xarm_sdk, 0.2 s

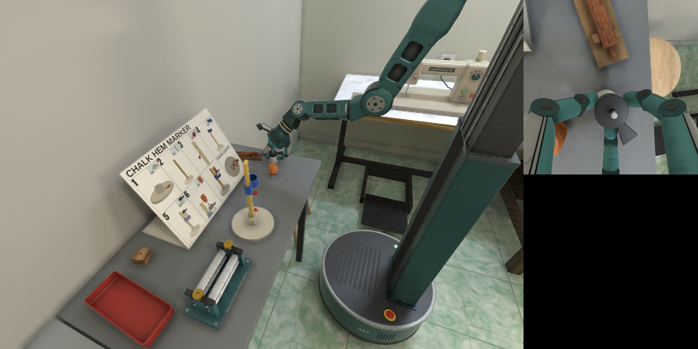R 547 3 824, 33 -19 -93, -51 -86 0, 35, tips 0 -26 152, 23 13 152, -22 13 153. Base. Camera 165 836 1462, 37 -68 -63, -90 -43 -5
arm.set_servo_cartesian([546.7, 2.8, 824.0, -179.9, -22.3, -30.5])
arm.set_gripper_position(202)
arm.move_thumb(0.0, -26.3, 152.0)
arm.move_index(22.7, 13.1, 152.3)
arm.move_middle(-21.8, 12.6, 152.5)
base.move(0.0, 0.0, 0.0)

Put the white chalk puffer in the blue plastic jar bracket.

arm.set_servo_cartesian([546.7, 2.8, 830.9, -179.8, -22.3, -30.5])
arm.set_gripper_position(116)
arm.move_thumb(0.0, -20.4, 149.8)
arm.move_index(14.7, 8.7, 149.3)
arm.move_middle(-13.8, 8.2, 149.3)
